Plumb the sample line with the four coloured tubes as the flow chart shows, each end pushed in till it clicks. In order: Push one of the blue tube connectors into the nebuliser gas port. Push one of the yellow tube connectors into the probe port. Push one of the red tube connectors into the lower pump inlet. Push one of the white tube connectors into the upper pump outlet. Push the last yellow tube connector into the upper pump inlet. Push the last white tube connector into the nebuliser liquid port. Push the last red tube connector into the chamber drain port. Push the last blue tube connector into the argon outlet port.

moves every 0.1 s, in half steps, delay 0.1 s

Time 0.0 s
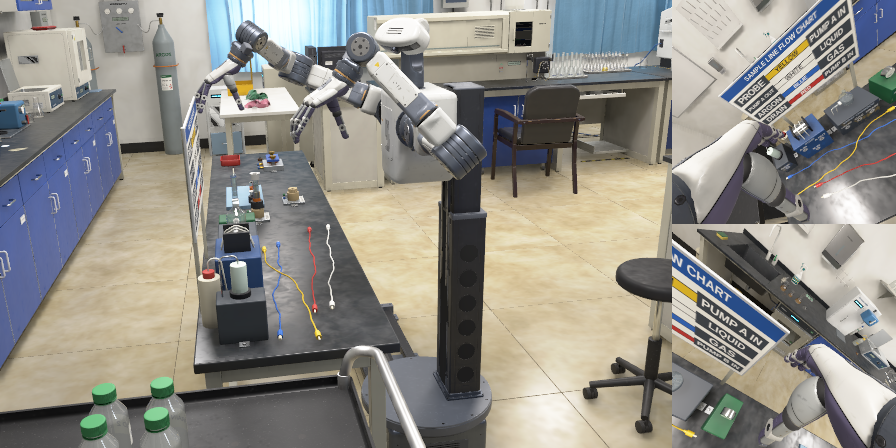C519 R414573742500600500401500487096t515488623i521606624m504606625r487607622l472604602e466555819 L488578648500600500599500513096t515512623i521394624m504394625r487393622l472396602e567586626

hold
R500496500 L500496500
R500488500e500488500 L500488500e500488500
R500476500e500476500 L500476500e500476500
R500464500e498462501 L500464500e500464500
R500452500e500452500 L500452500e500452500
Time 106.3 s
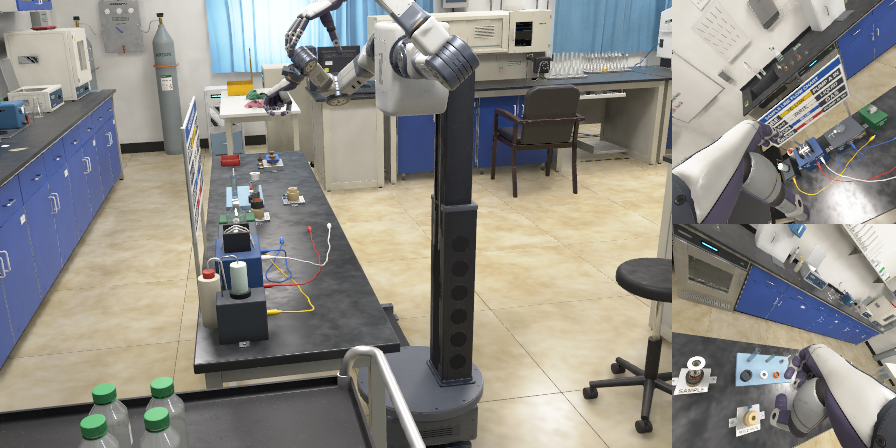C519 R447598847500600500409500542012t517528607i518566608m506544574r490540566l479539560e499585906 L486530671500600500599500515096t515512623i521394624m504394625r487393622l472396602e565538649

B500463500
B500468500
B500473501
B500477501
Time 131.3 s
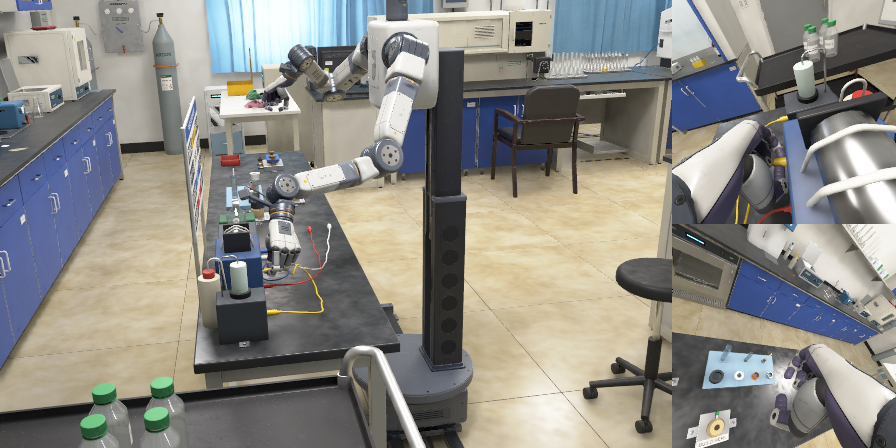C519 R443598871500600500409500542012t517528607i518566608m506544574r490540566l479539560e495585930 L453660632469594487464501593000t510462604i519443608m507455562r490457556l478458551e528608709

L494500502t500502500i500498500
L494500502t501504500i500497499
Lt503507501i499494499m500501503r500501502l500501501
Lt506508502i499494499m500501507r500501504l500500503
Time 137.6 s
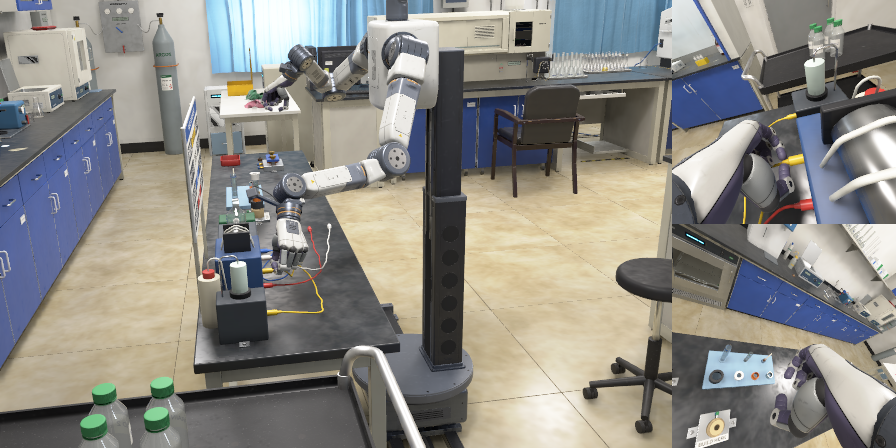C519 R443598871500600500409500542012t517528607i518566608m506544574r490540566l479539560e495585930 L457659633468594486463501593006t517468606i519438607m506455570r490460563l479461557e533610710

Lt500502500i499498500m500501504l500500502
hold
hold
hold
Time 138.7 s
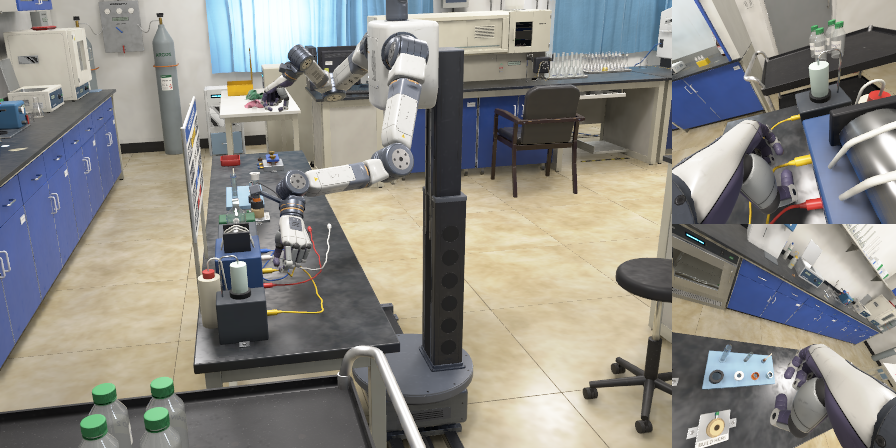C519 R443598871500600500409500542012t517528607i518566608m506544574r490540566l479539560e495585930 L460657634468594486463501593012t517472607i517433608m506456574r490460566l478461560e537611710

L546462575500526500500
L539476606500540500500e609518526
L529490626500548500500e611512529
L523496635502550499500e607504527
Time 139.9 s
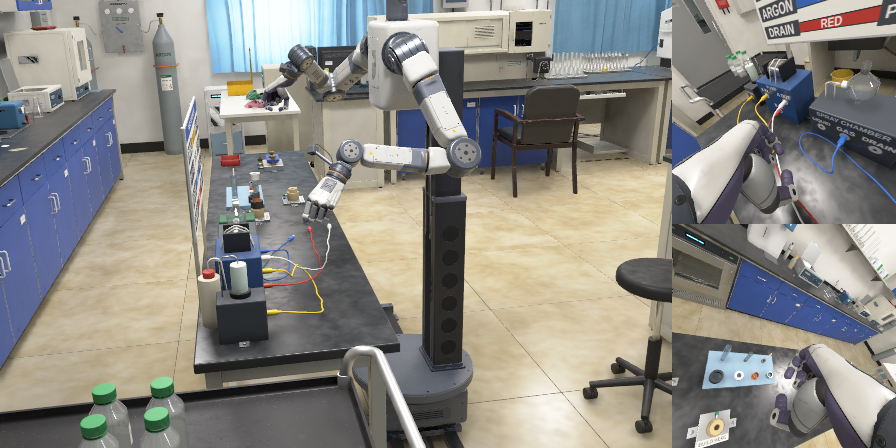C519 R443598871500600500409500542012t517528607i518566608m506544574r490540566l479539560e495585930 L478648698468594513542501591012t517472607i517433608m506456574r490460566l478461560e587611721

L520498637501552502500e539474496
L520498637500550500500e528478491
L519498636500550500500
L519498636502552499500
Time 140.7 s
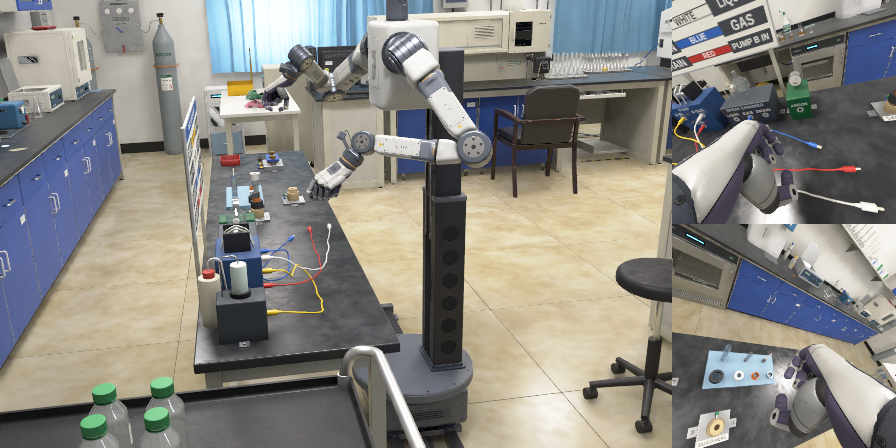C519 R443598871500600500409500542012t517528607i518566608m506544574r490540566l479539560e495585930 L486647751484594531589501545012t517472607i517433608m506456574r490460566l478461560e594606719

L510578587502548499500
L505594561502542499500e456506468
L504596539502536499500e457506469
L503582530500526500500e464508482
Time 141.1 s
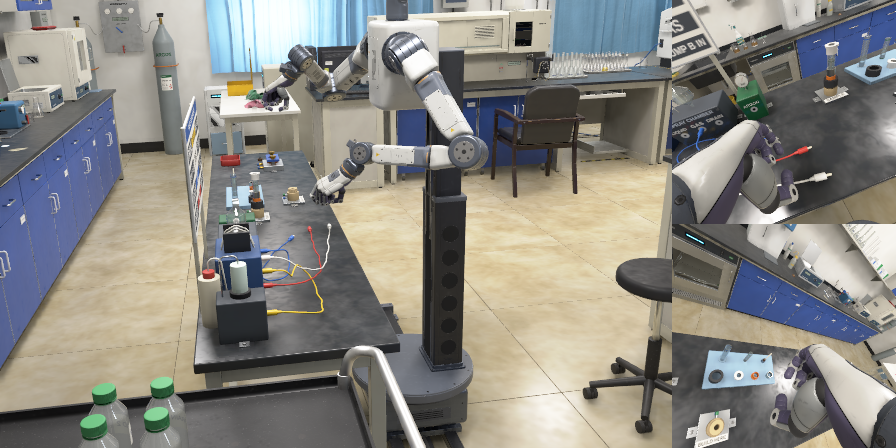C519 R443598871500600500409500542012t517528607i518566608m506544574r490540566l479539560e495585930 L488660769494594534599500516012t517472607i517433608m506456574r490460566l478461560e589608717

L501564522500516500500e478512501
L502544516e491512512
L502526509e500508513
L500514503e500504507
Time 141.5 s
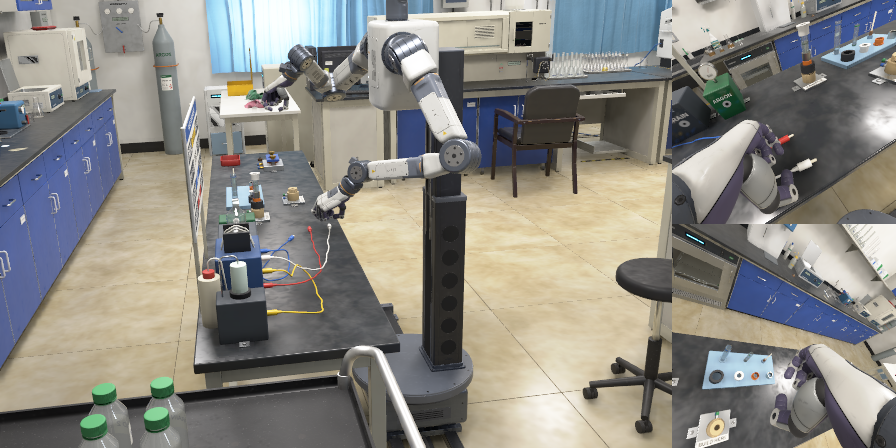C519 R443598871500600500409500542012t517528607i518566608m506544574r490540566l479539560e495585930 L489673774499594535600500503012t517472607i517433608m506456574r490460566l478461560e584610716

Le500500503
L499504498
hold
hold
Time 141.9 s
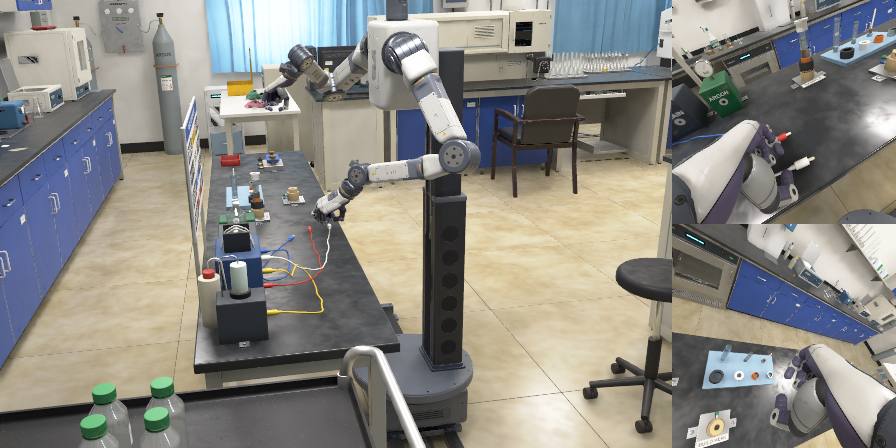C519 R443598871500600500409500542012t517528607i518566608m506544574r490540566l479539560e495585930 L489674774498594535600500503012t517472607i517433608m506456574r490460566l478461560e584610717

hold
L500510513
L497522527502498499500
L497534530
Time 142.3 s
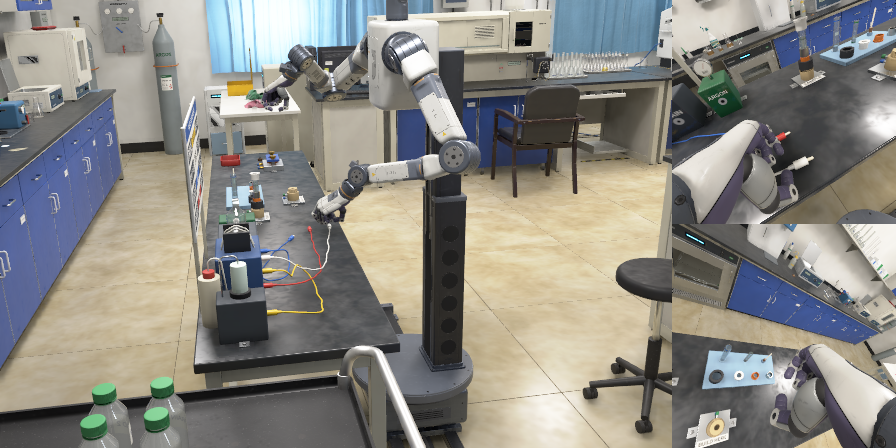C519 R443598871500600500409500542012t517528607i518566608m506544574r490540566l479539560e495585930 L489676776499594535600500504012t517472607i517433608m506456574r490460566l478461560e584611719

L497536520
L499532508
L500524503
hold
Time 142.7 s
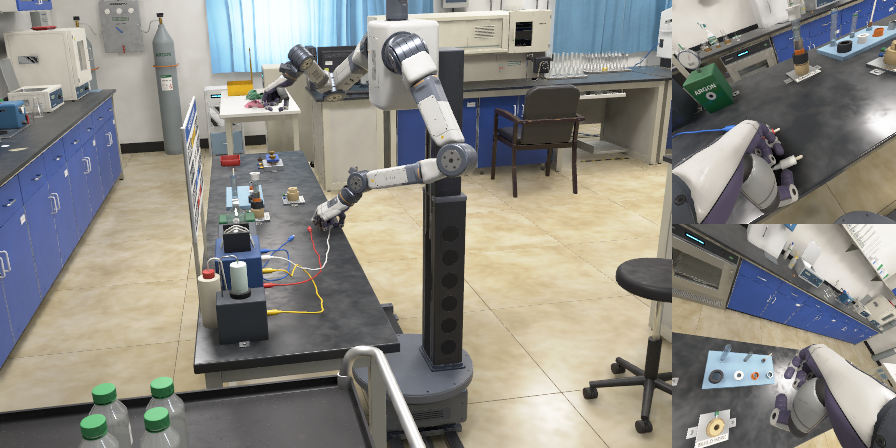C519 R443598871500600500409500542012t517528607i518566608m506544574r490540566l479539560e495585930 L489682779499593535600500504012t517472607i517433608m506456574r490460566l478461560e583614723

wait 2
Li500501500
hold
Lt500495500i501505500
hold
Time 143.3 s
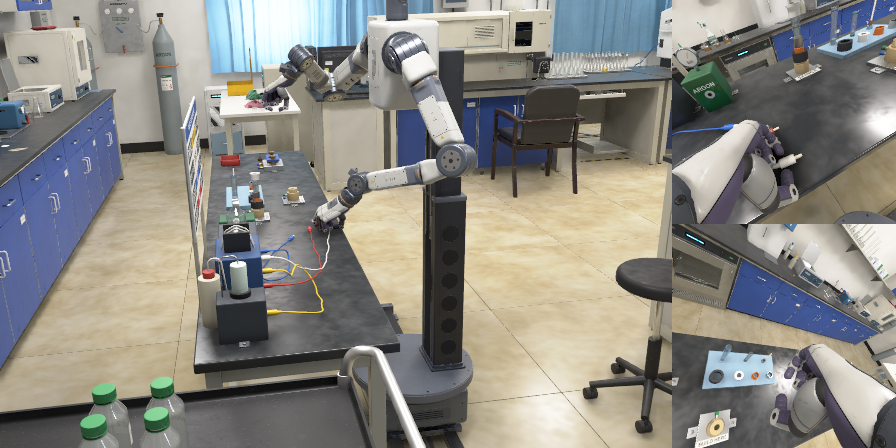C519 R443598871500600500409500542012t517528607i518566608m506544574r490540566l479539560e495585930 L489682779499593536600500504011t518472606i518435608m506456574r490460566l478461560e583614724

Li501505500
Li500505500
Li500505500
Lt499498500i500505500
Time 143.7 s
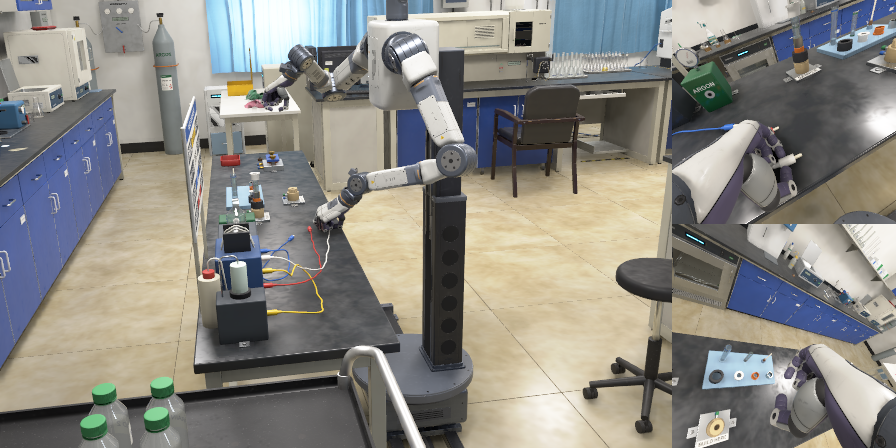C519 R443598871500600500409500542012t517528607i518566608m506544574r490540566l479539560e495585930 L489682779499593536600500504004t518468606i518441608m506456574r490460566l478461560e583614724

Li500500501
L502504499t500496498i501504498m500500499r500500499l501500499
Lt501491496i502508495m500500497r500500497l501500497
Lt501488493i502512492
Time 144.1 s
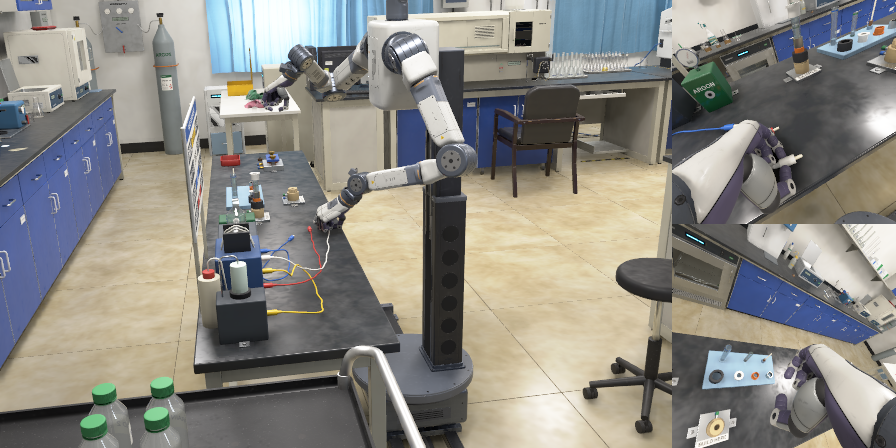C519 R443598871500600500409500542012t517528607i518566608m506544574r490540566l479539560e495585930 L489683779498593536600500504002t518466606i519443607m506456574r490460566l479461559e583614724

Lt501489494m500500497r500500497l501500497
Lt501488494i502512493m500500497r500500497
L499492496i502512494m500500497r500500497l500500498
L497478490m500500497r500500497l500500498
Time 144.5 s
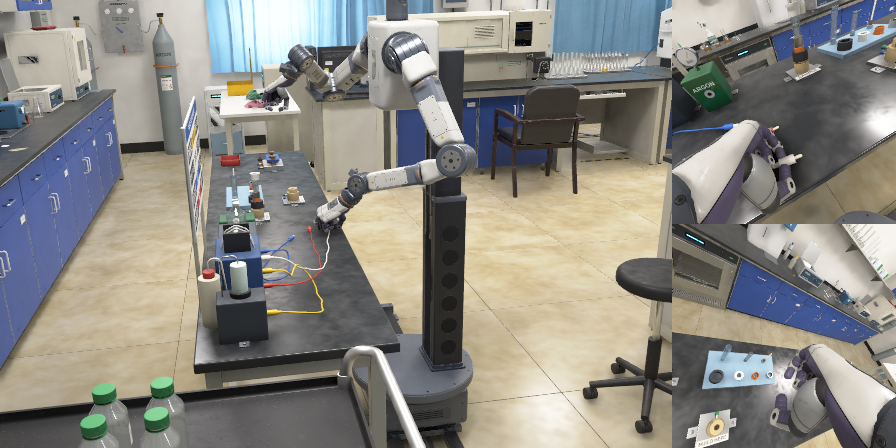C519 R443598871500600500409500542012t517528607i518566608m506544574r490540566l479539560e495585930 L489683779499594535600500504000t518465605i520444607m506456569r490460561l479461555e583614723

L493458478500496500500t502490495i501511495m500500497r500500497l500500498
L490440470500488500500t502494497i498507497m500500497l500499498
L487426455500476500500t502495498i497505498m500500497r500499497l500499498
L484422435500458500500m500500497
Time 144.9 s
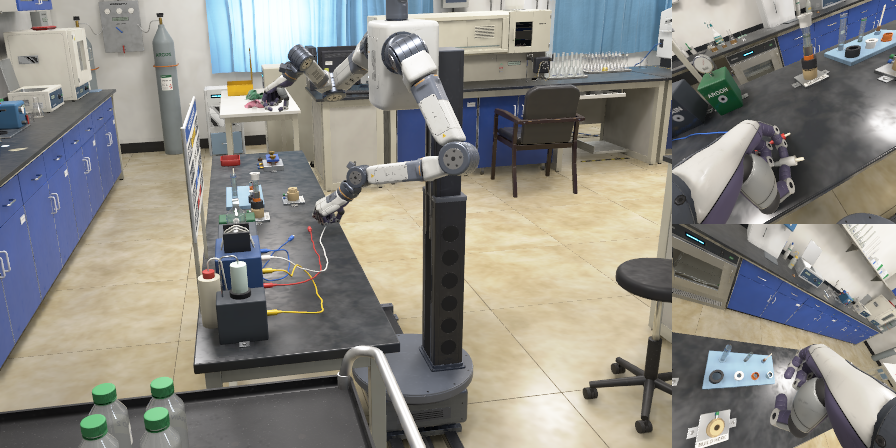C519 R443598871500600500409500542012t517528607i518566608m506544574r490540566l479539560e495585930 L487674775497593535600500509000t517465606i521444608m506456566r490460558l479460553e584612721

L480432413500444500500m500499498l500499499e543496538
L476454393498438501500t501493497i500507496m500499498r499499499l500499499e535504547
L470474383498436501500t502492496i501508495l500499499
L468488377500434500500t502490494i502509494r500498499
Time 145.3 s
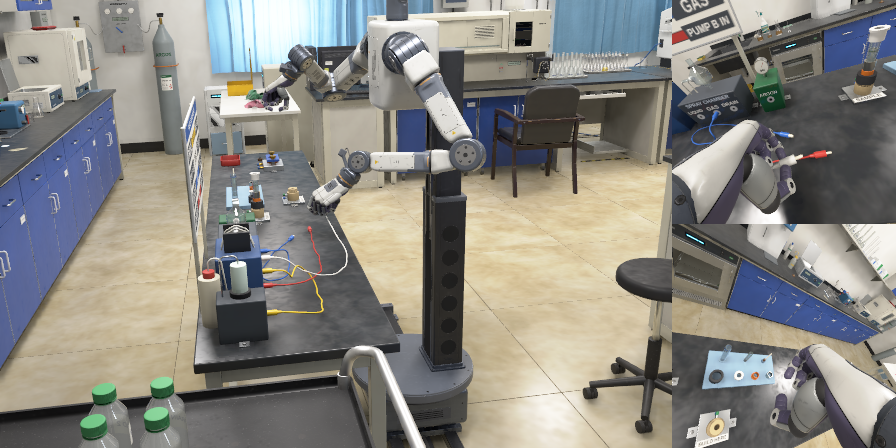C519 R443598871500600500409500542012t517528607i518566608m506544574r490540566l479539560e495585930 L482662755483593531588500547001t518466606i519444608m506455563r490458556l478459551e592612729

L468492377500434500500t502489494i502510494
L470492375500434500500t501488493i501512493
L470492375497434500500t501487493e459534548
L468494377497436500500i501512492
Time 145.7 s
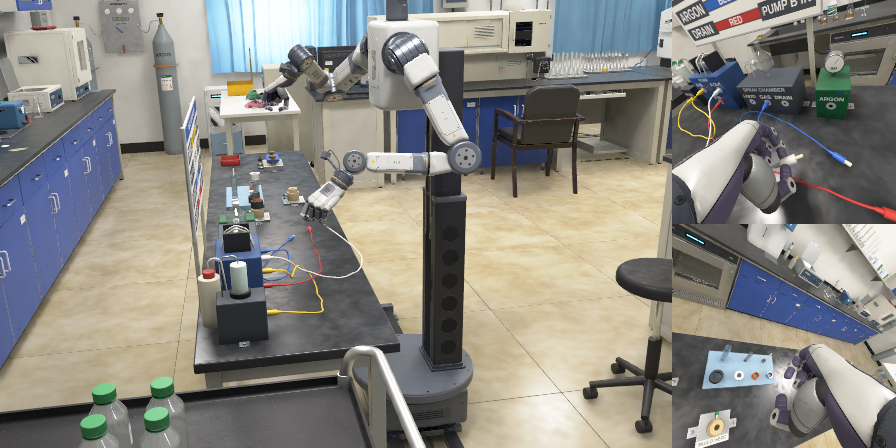C519 R443598871500600500409500542012t517528607i518566608m506544574r490540566l479539560e495585930 L476661731472593522561500579000t518465606i524445607m506455562r490457556l478458551e588617739

L467494378499436498500i497512492e432532519
L467494378500436500500e423528500
L466502381500436500500t503487493i502511493e414526492
L463516383498436501500e406522488
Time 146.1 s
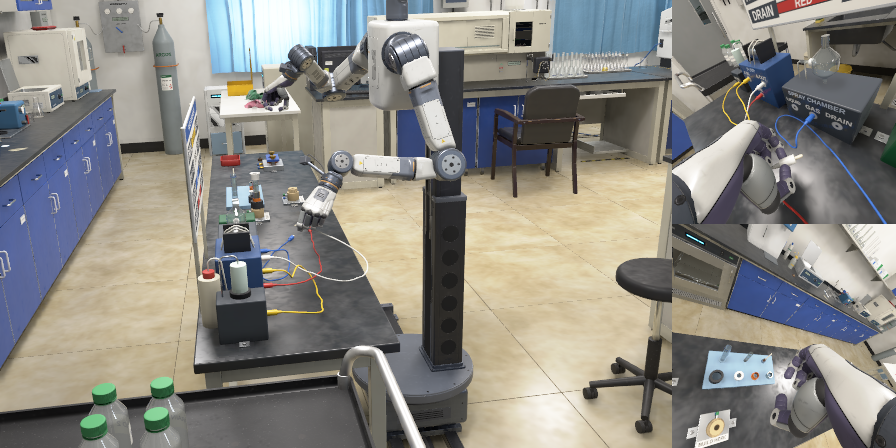C519 R443598871500600500409500542012t517528607i518566608m506544574r490540566l479539560e495585930 L470660711466593511529499596001t518465606i520444607m506455562r490457556l478458551e579621741

L464532397499440498500e406516488
L467544415499446498500e411512494
L472550436499458498500e426508500
L478546454
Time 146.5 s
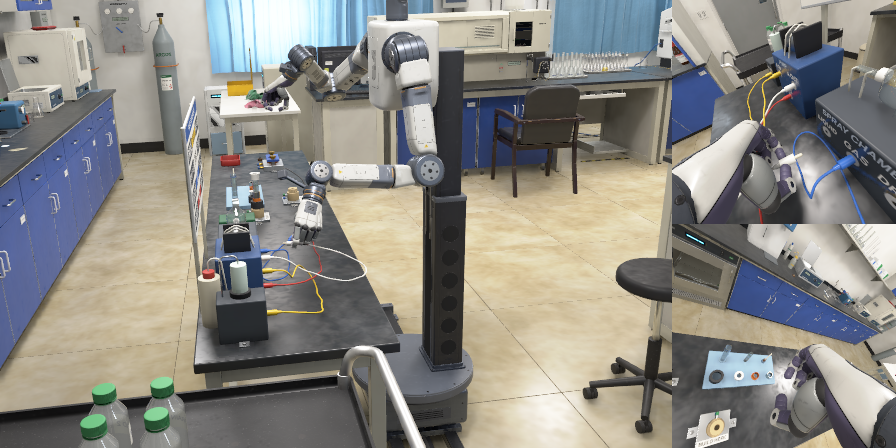C519 R443598871500600500409500542012t517528607i518566608m506544574r490540566l479539560e495585930 L464666692465594497492500600001t519465606i519444607m506455562r490457556l478458551e562625739

L485532469497492500500
L490516483498498501500
L491504494t501491496i501508496
L492500499500500500500t501495498i501504498
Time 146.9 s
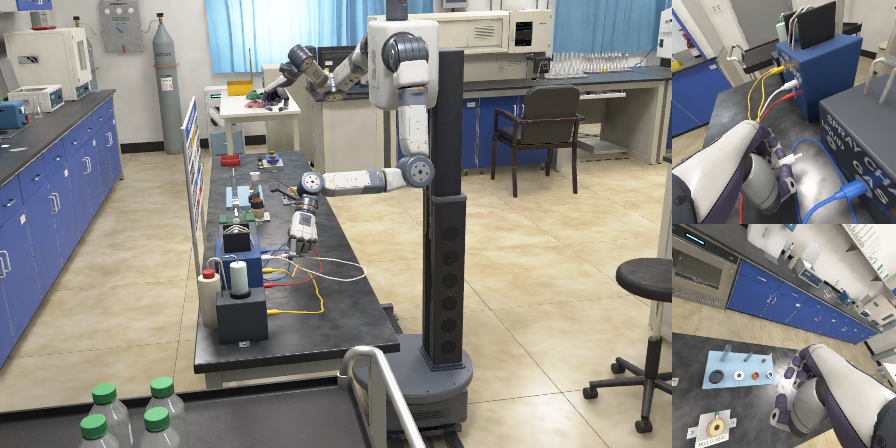C519 R443598871500600500409500542012t517528607i518566608m506544574r490540566l479539560e495585930 L461671686465593494485500599001t519465606i519444607m506455562r490457556l478458551e554625738

L493500500
L496500501
L497500500i501506497
hold
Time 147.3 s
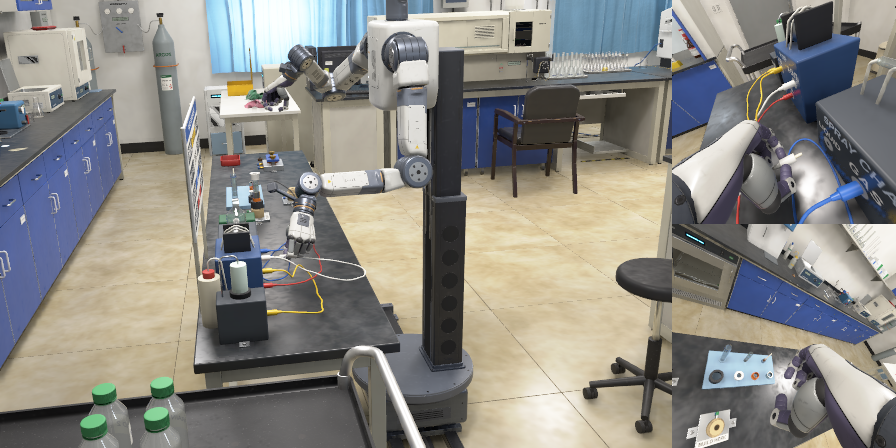C519 R443598871500600500409500542012t517528607i518566608m506544574r490540566l479539560e495585930 L459672686465593494485500599001t519466606i519443608m506455562r490457556l478458551e553625738

hold
hold
L483500498501502494500
L466498495503502490500
L455498493503502490500
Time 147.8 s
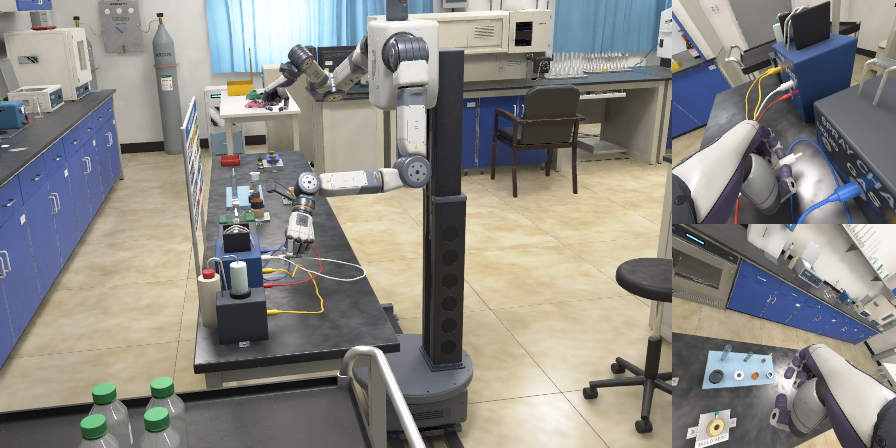C519 R443598871500600500409500542012t517528607i518566608m506544574r490540566l479539560e495585930 L458671686466594495486500599001t519466606i519443608m506455562r490457556l478458551e552625738

L461500494502502493500
L473502497
L486500498
hold
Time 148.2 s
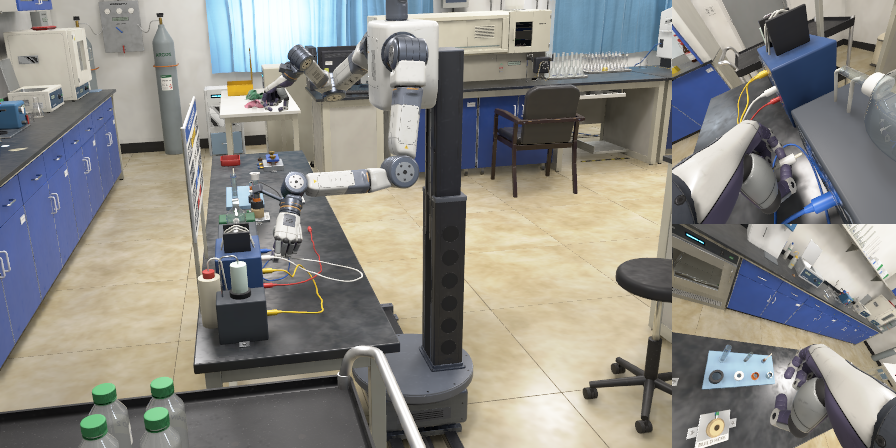C519 R443598871500600500409500542012t517528607i518566608m506544574r490540566l479539560e495585930 L451672685470595496486500599001t519466606i519443608m506455562r490457556l478458551e543624736

L497498500
hold
hold
hold
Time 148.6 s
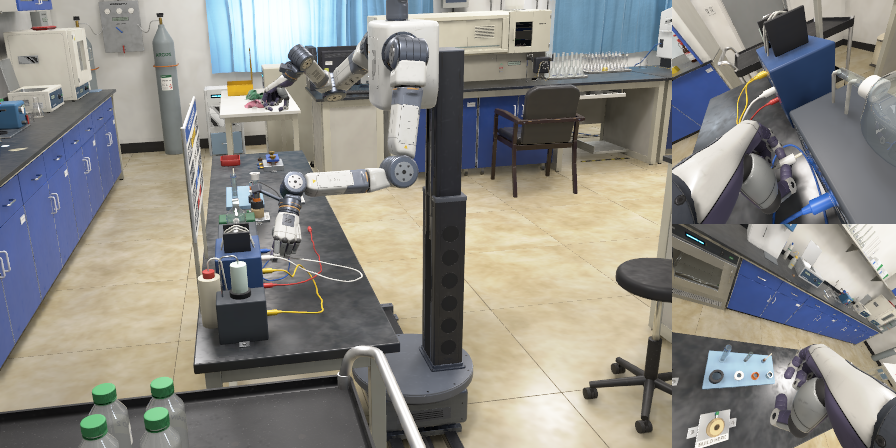C519 R443598871500600500409500542012t517528607i518566608m506544574r490540566l479539560e495585930 L451671685470595496487500599001t519466606i519443608m506455562r490457556l478458551e542624736

hold
L497500500499500496500
L493500500500500493500
L489500498500498493500
L489500498
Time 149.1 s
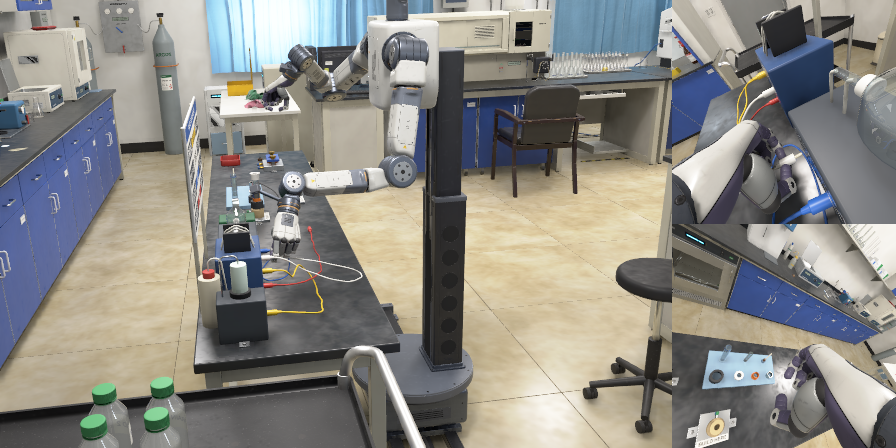C519 R443598871500600500409500542012t517528607i518566608m506544574r490540566l479539560e495585930 L450672685473596496486500599001t519466606i519443608m506455562r490457556l478458551e540624736

L489500498
L492500499
L492500499500498500500
L492498499
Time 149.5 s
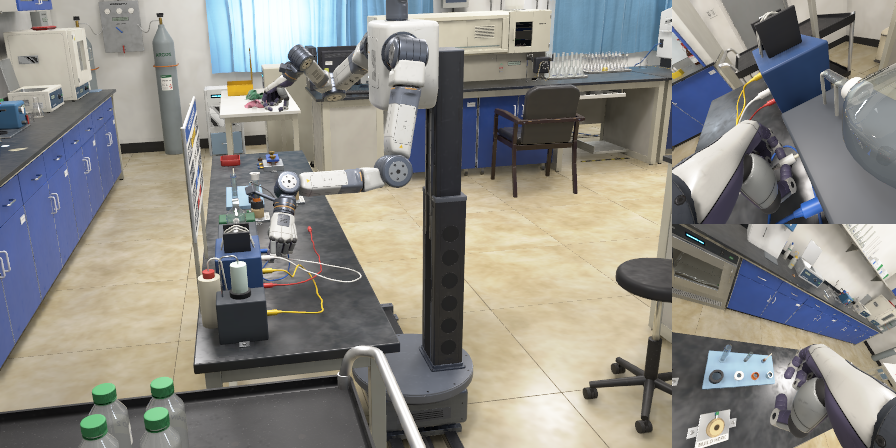C519 R443598871500600500409500542012t517528607i518566608m506544574r490540566l479539560e495585930 L449672685474596496486500599001t519466606i519443608m506455562r490457556l478458551e538623736

L492500499t500493497i501507496
Lt501492496i502508495
L494500499t502490495i502510494
Lt502489495i502511494
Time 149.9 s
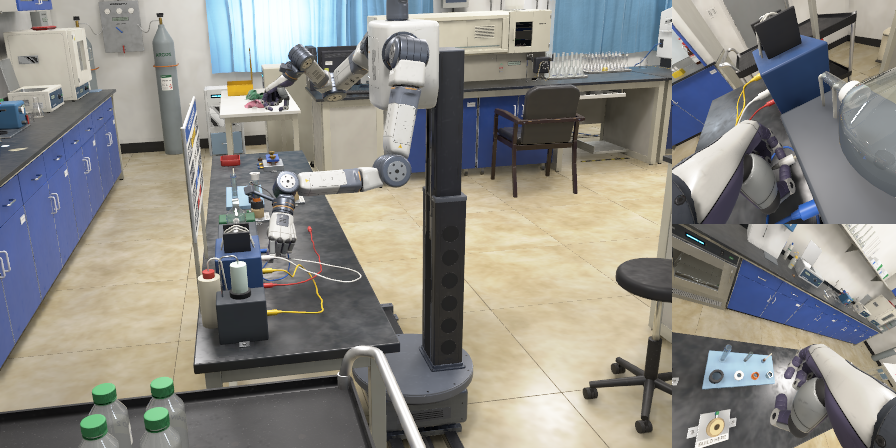C519 R443598871500600500409500542012t517528607i518566608m506544574r490540566l479539560e495585930 L448672684474596496485500599001t517465606i519443607m506455562r490457556l478458551e537623736

Lt502488494i502512493
L494500499500498500500t503480488i504518487m500500501r499500501l500500501
L493500500500496500500t505473481i506525480
L491500502500494500500t505473480i506525479
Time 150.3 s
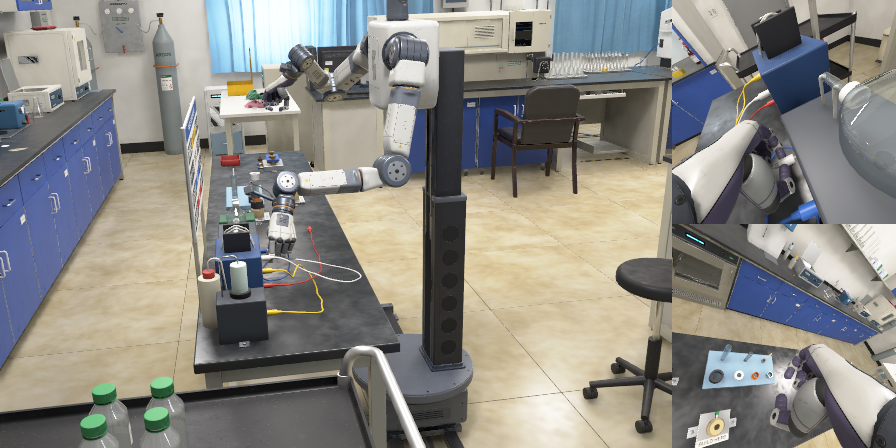C519 R443598871500600500409500542012t517528607i518566608m506544574r490540566l479539560e495585930 L448672684474596495484500599000t517465605i519444607m506455563r490457556l478458551e536623736

L489498498500494500500t505472480i506526479r500500499l501500500
L488498497500492500500e482496496
L482498496500488500500i507527478m500500499e476492491
L479498496500484500500e469490485
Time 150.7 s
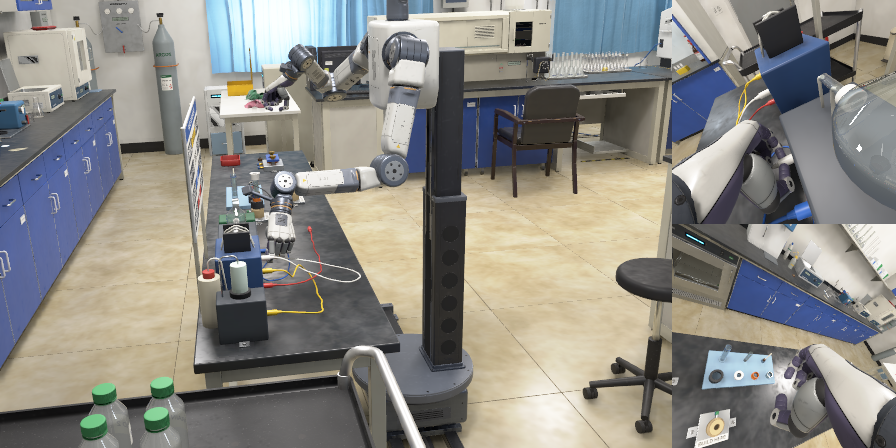C519 R443598871500600500409500542012t517528607i518566608m506544574r490540566l479539560e495585930 L447672685475597495479500598000t517464605i519443608m506455563r490457556l478458551e534623736

L474496495498478501500e460486490
L469496495498472501500e448482494
L463498497501464502500e435476493
L463496497501468502500e438476491
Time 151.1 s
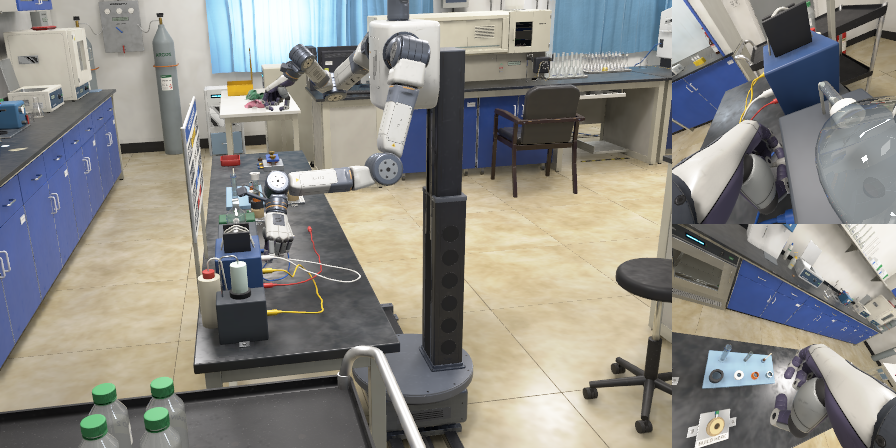C519 R444598871500600500409500542012t517528607i518566608m506544574r490540566l479539560e495585930 L446672684476597491467501594000t513463605i518443608m506455562r490457556l478458551e529621735

L470496497
L473496497498494501500
L476496498
hold
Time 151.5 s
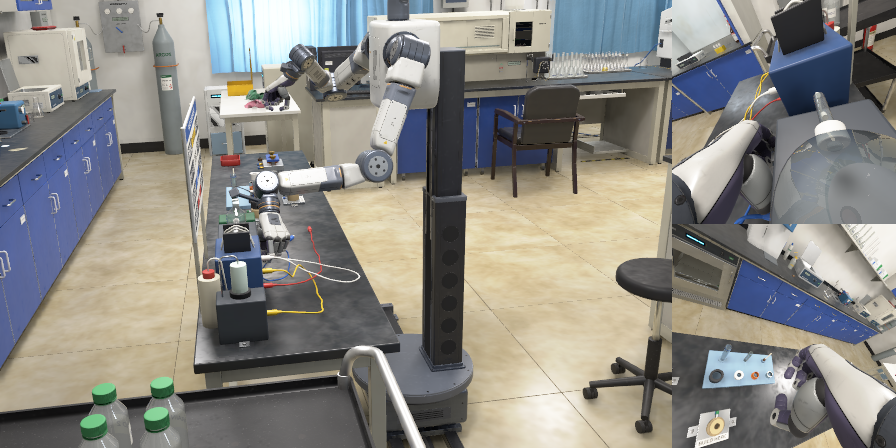C519 R444598871500600500409500542012t517528607i518566608m506544574r490540566l479539560e495585930 L444672684477597488454500589000t510462604i518443608m506455562r490457556l478458551e523619734

L478496497500504500500
L485498496500516500500
L493498498500530503500
L502498499500538503500
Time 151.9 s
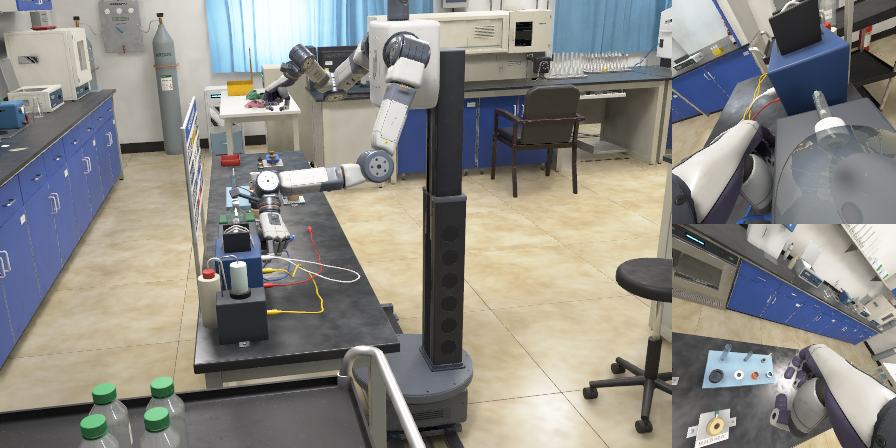C519 R444598871500600500409500542012t517528607i518566608m506544574r490540566l479539560e495585930 L444672684477597489458500591000t511462605i518443608m506455562r490457556l478458551e524619734

L507498500500536500500
L507498500499524498500
hold
L503498500t506476482i506525480l500500499
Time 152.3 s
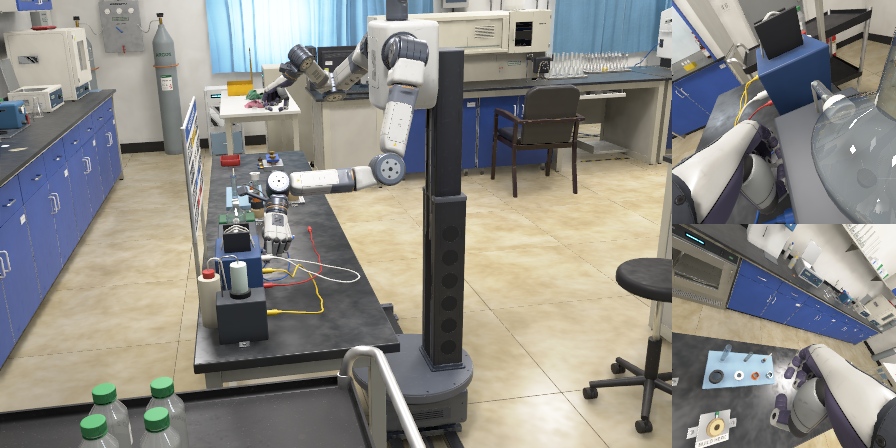C519 R443598871500600500409500542012t517528607i518566608m506544574r490540566l479539560e495585930 L445672684475596493477501597000t515463605i519443608m506455562r490457556l478458551e534621731

Lt506473479i507527477
hold
Lt503485491i503516490
Lt501500500i500501500l500500501
Lt500502500i499498500
Lt500504500i499496500
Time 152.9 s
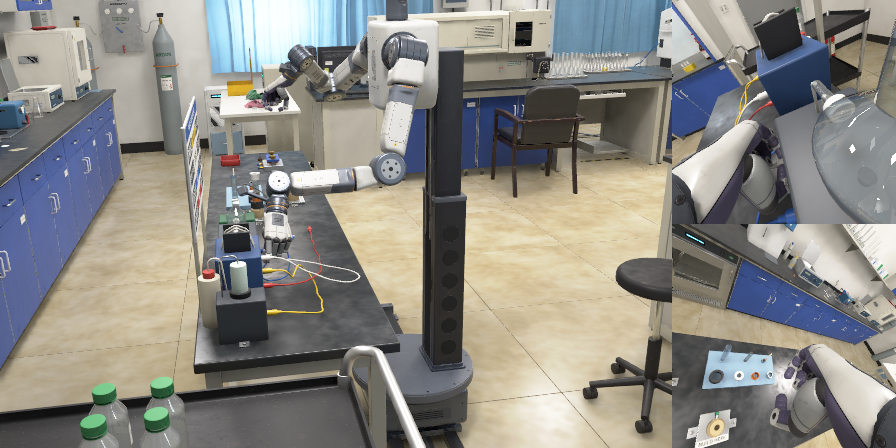C519 R443598871500600500409500542012t517528607i518566608m506544574r490540566l479539560e495585930 L445671684475596493477501597001t515465606i519442609m506455562r490457556l478458551e534621731

Lt500508500i499492499m500501503r500501502l501500501
Lt501509501i499491499m500501507r500503503l501503503
Lt502504500i499495499m500502507r500502506l501501503
Lt502500500i500499500m500500506r500501504l501501506
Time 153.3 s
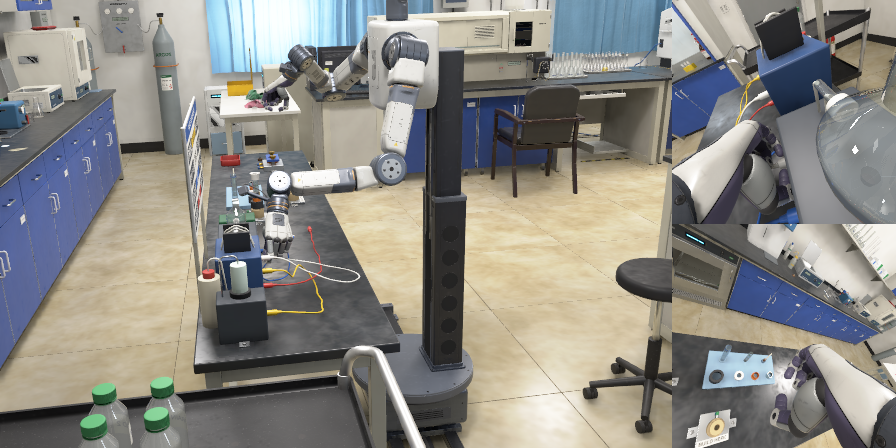C519 R443598871500600500409500542012t517528607i518566608m506544574r490540566l479539560e495585930 L446671684475596493477501597012t515472606i517435608m506456566r490459558l478459552e534621731

Lm500500505
Lr500500502l500501504
Lr500500502l500500502
Lr500500502l500500501
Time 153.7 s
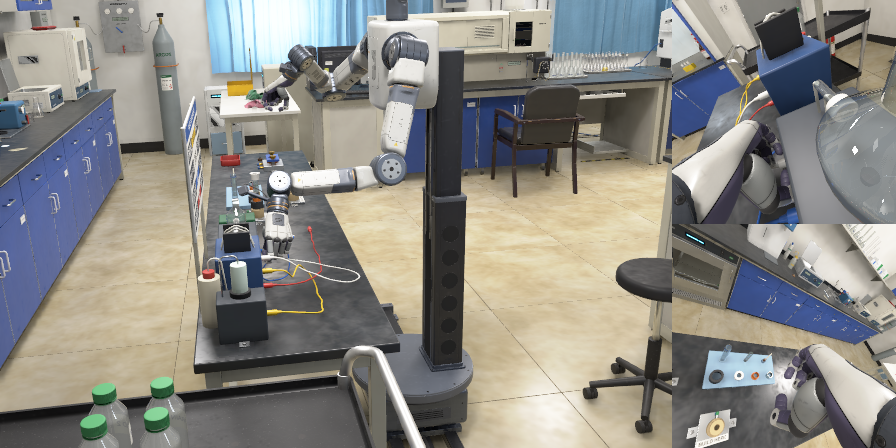C519 R443598871500600500409500542012t517528607i518566608m506544574r490540566l479539560e495585930 L446671684475596493477501597012t517472606i517433608m506457573r490460563l478461559e534621731

L506492501m500499501r500500502
L518480501r500500502
L534466509501502502500m500500501r500500502
L547456520501506502500
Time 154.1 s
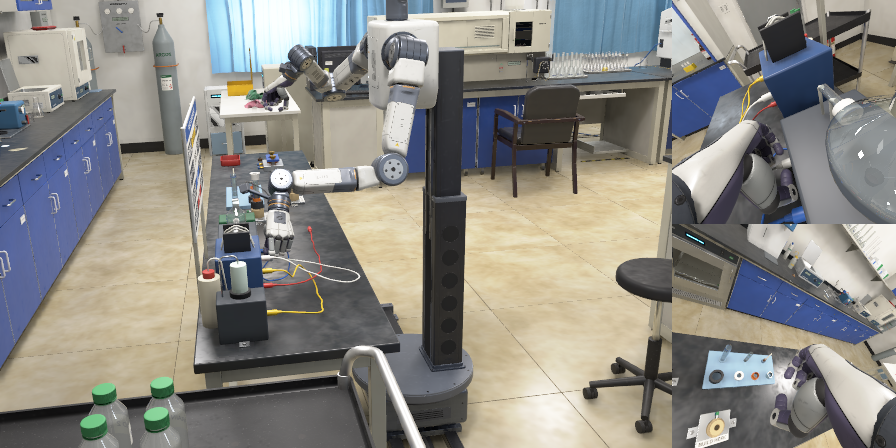C519 R443598871500600500409500542012t517528607i518566608m506544574r490540566l479539560e495585930 L449668685474596493477500597012t517472606i517433608m506456574r490460566l478461559e537621730

L551454542501520502500e577508493
L550462567501540502500e596504488
L542476591501556502500e605498487
L533488608502564503500e599492489
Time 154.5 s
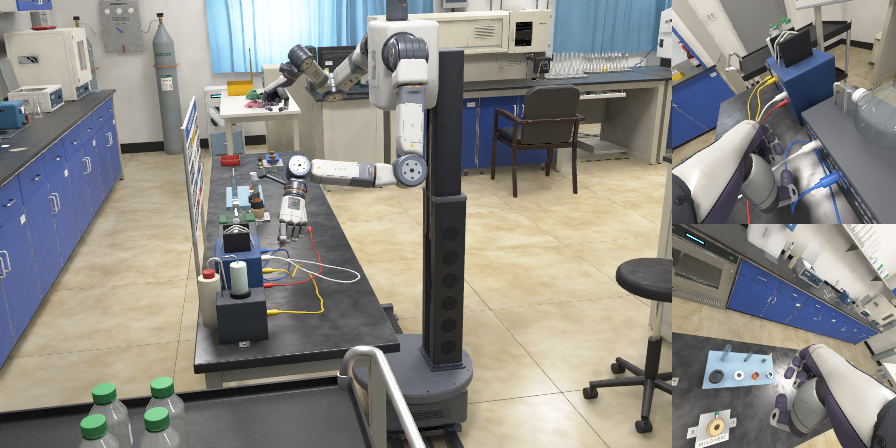C519 R443598871500600500409500542012t517528607i518566608m506544574r490540566l479539560e495585930 L457661694473596498493500600012t517472606i517433608m506457575r490460566l478461559e549623729

L526494613502566503500e586486486
L523498615504566502500e577482480
L524498612504564502500e565478474
L525498614504564502500e556474468
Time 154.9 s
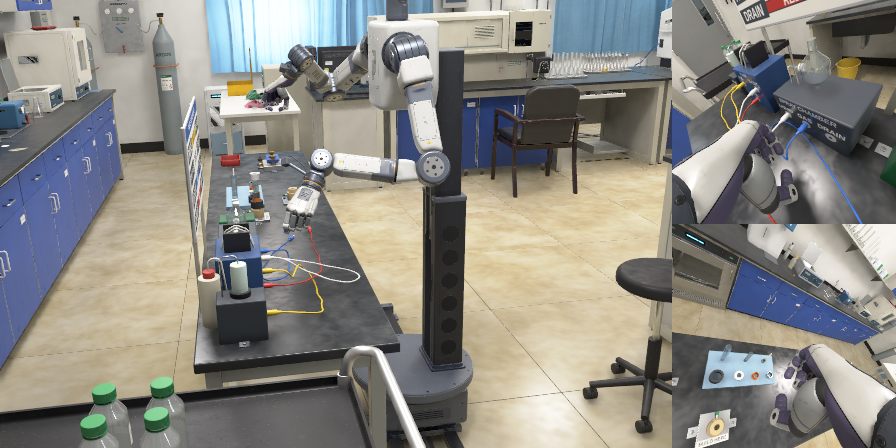C519 R443598871500600500409500542012t517528607i518566608m506544574r490540566l479539560e495585930 L462660715473596511535499594012t517472606i517433608m506457575r490460566l478461559e566620727

L524498612502564503500e547472465
L524498612504566505500e534472462
L521498612504566505500e522474459
L523500615504566502500e509476458
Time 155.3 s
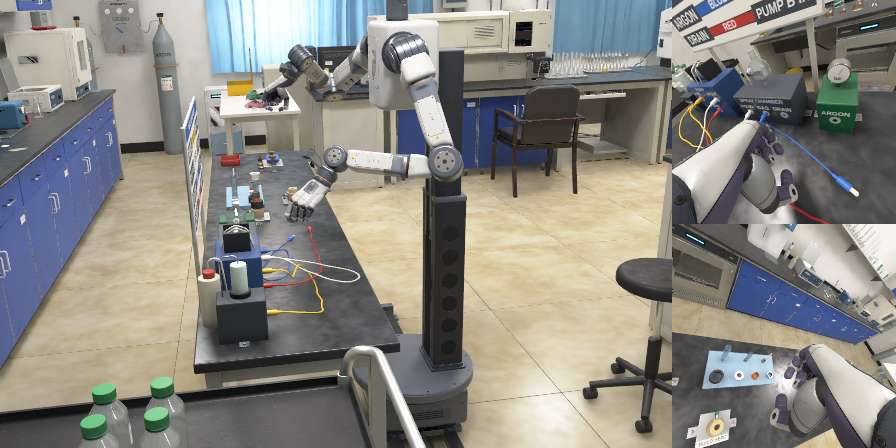C519 R443598871500600500409500542012t517528607i518566608m506544574r490540566l479539560e495585930 L467659737479595523570499571012t517472606i517433608m506457575r490460566l478461559e575616721

L521510612502564503500e496478461
L519528603502564503500e485482464
L516546588502560503500e475486466
L511558569504552502500e469490468
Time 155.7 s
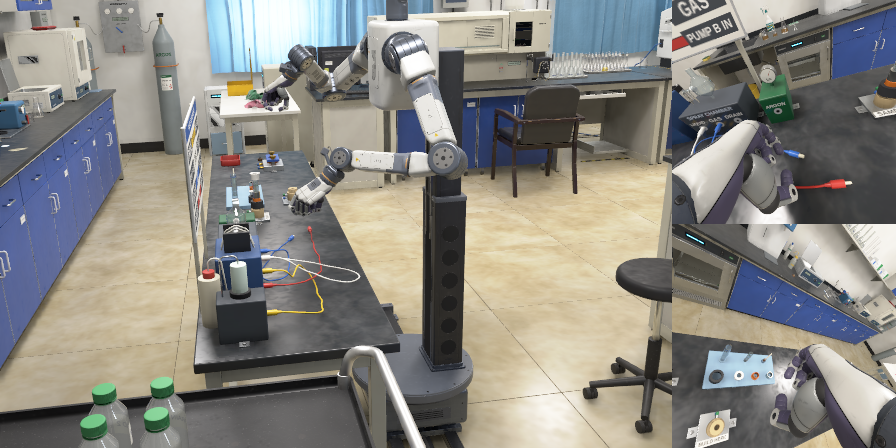C519 R443598871500600500409500542012t517528607i518566608m506544574r490540566l479539560e495585930 L472662758488594531593500536012t517472606i517433608m506457575r490460566l478461559e575612714

L509558548504538502500
L505550534503524500500
L504536522500512500500
L501522512
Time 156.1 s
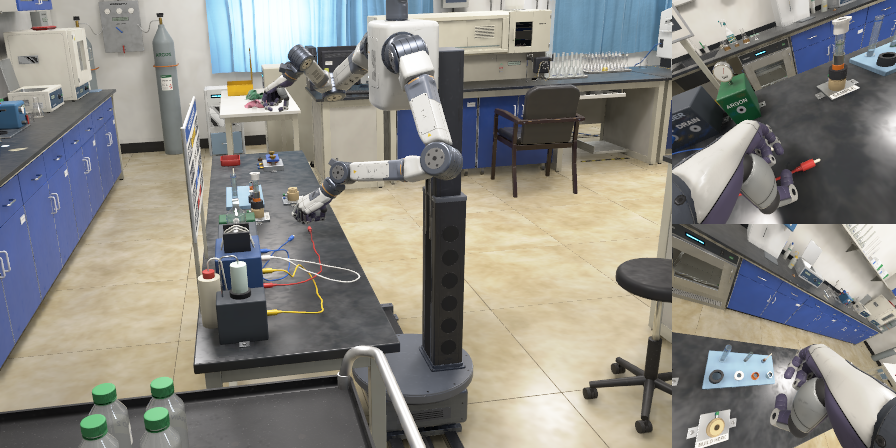C519 R443598871500600500409500542012t517528607i518566608m506544574r490540566l479539560e495585930 L474673768496594535599500513012t517472606i517433608m506457575r490460566l478461559e570611711

hold
L498504501
hold
hold
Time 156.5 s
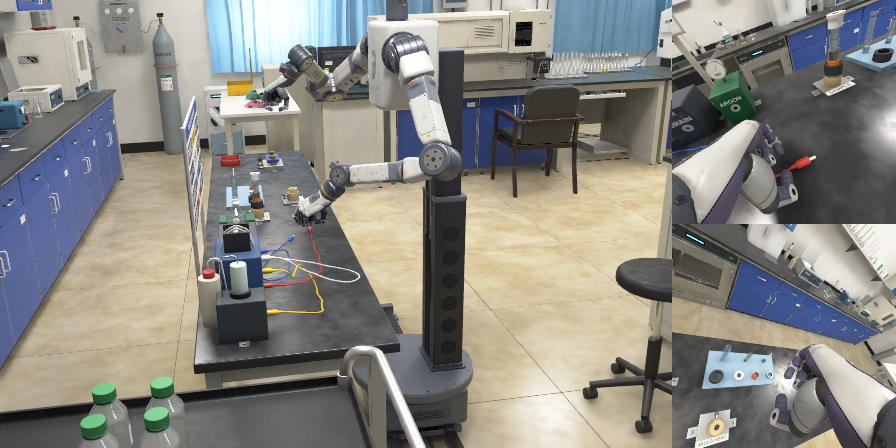C519 R443598871500600500409500542012t517528607i518566608m506544574r490540566l479539560e495585930 L474674768496594534599500512012t517472606i517433608m506457575r490460566l478461559e569612712

hold
hold
L498512514
L496524528501498502500
L494534532
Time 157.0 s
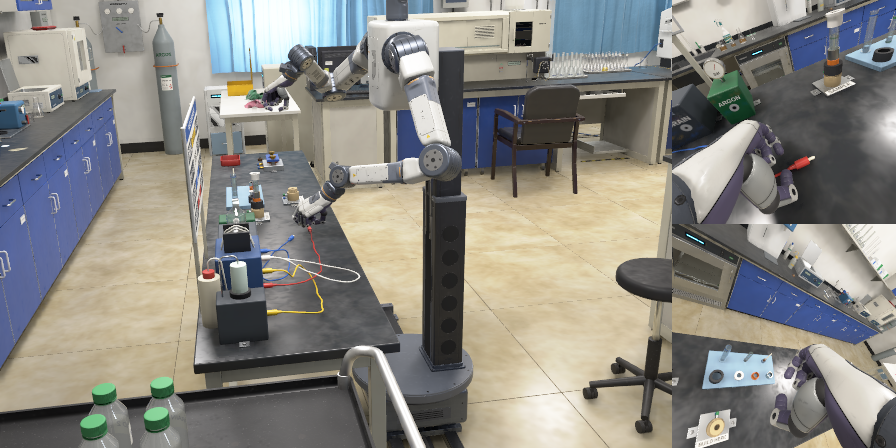C519 R443598871500600500409500542012t517528607i518566608m506544574r490540566l479539560e495585930 L474676770496594534599500513012t517472606i517433608m506457575r490460566l478461559e569612712

L495534524
L497532512
L500526503
L499514498
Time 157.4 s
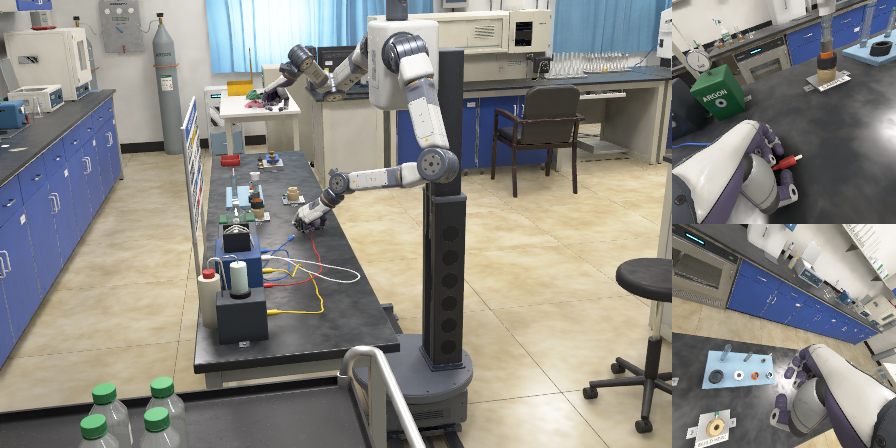C519 R443598871500600500409500542012t517528607i518566608m506544574r490540566l479539560e495585930 L473682774495594535599501513012t517472606i517433608m506457575r490460566l478461559e569616719

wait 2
L500504500t500500501i500501500
hold
Lt500495501i500505500
hold
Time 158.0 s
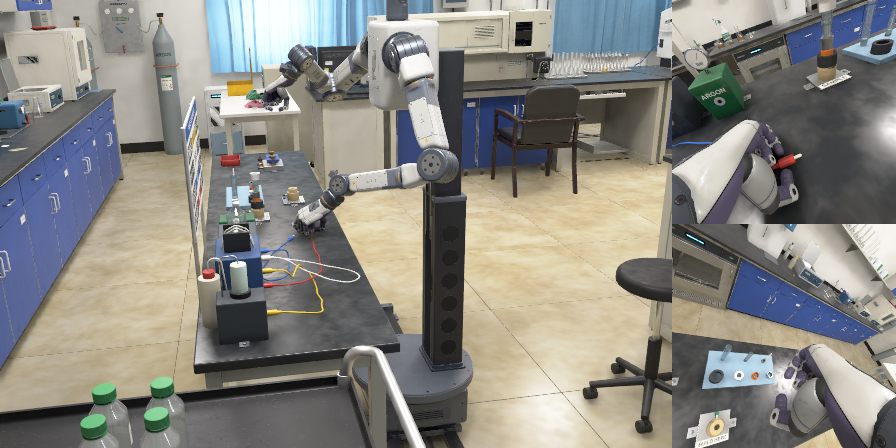C519 R443598871500600500409500542012t517528607i518566608m506544574r490540566l479539560e495585930 L473682774495594535599501513012t518472606i517434608m506457575r490460566l478461559e569616719

Li501505500
Li501505500
Li500505500
Lt499498500i500505500
